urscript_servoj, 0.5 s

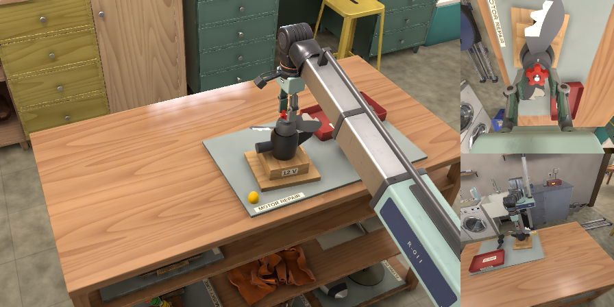R joints 2 103 162 163 0 -103 -92, 813 -31 225, 0 0 -100, 100 0 0, 37. Torso joints 584. Base. Camera -148 598 1044, 69 -32 -65, -42 -91 1
servoj([0.0404, 1.8009, 0.162, 0.163, -0.0011, -1.8037, -1.6108])
rq_move(157)
set_torso([0.584])
set_base([0.000, 0.000, 0.0000])

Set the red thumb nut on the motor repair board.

servoj([0.0397, 1.8047, 0.162, 0.163, -0.0036, -1.8051, -2.8398])
rq_move(255)
